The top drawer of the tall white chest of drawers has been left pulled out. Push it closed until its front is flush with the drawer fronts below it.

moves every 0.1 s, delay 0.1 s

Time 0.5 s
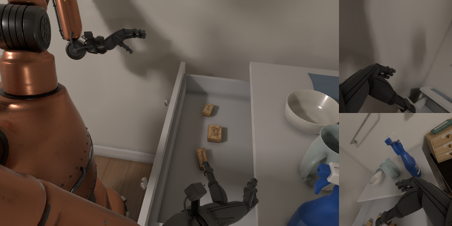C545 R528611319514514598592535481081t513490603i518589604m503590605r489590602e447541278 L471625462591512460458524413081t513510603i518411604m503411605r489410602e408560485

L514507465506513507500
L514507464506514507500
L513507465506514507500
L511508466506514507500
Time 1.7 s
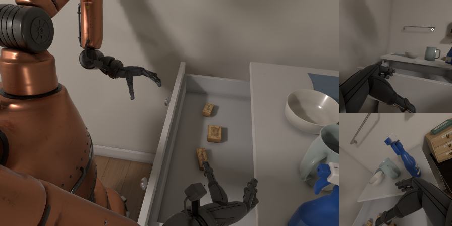C545 R528611319514514598592535481081t513490603i518589604m503590605r489590602e447541278 L479646416544550425410525463081t513510603i518411604m503411605r489410602e434568482

L500536479506510501500e515535498
L500533485505507500500
L501527490503505500500
L501520493502503499500
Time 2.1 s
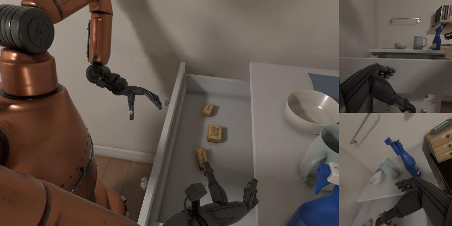C545 R528611319514514598592535481081t513490603i518589604m503590605r489590602e446541278 L479660409535555424407527476081t513510603i518411604m503411605r489410602e440581481

L500512496
L500504499501500500500
hold
hold
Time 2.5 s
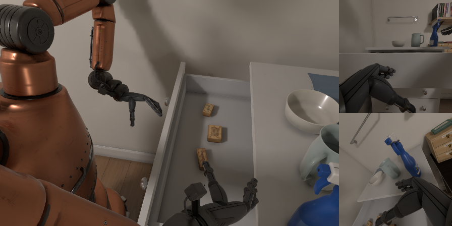C545 R528611319514514598592535481081t513490603i518589604m503590605r489590602e447541278 L479663408535556425407528478081t513510603i518411604m503411605r489410602e441585480

L501500500
L507499499
L513499498
L518500497
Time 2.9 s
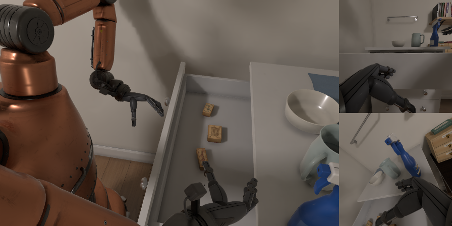C545 R528611319514514598592535481081t513490603i518589604m503590605r489590602e447541278 L483663407535556425407528478081t513510603i518411604m503411605r489410602e443584479

L522499496501499501500
L526499494
L532499493501499500500e514500492
L541499491501499500500i500495498m500496499
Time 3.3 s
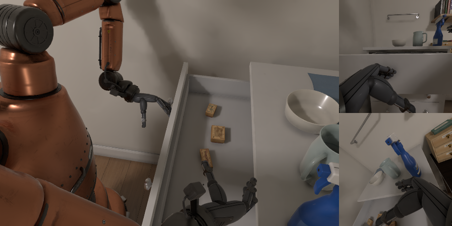C545 R528611319514514598592535481081t513490603i518589604m503590605r489590602e447541278 L495663405536557426407527476081t513510603i518415606m503413606r489411602e448584476

L545499491501499501500
L547499490501499501500i500493498m500495499
R500500500 L547498490501499500500i500493498e527496479
L547498490501499500500m500495500e529493476
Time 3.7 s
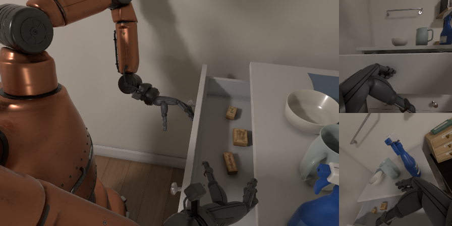C545 R528611319514514598592535481081t513490603i518589604m503590605r489590602e447541278 L511664402536558427407527475081t513510603i517414605m503412605r489410602e459582469

L546498490501498500500i501492497
L546497490501498500500m501495499
L546497491501499500500i501492497m501495499
L543497492501499500500i502492497e516501483
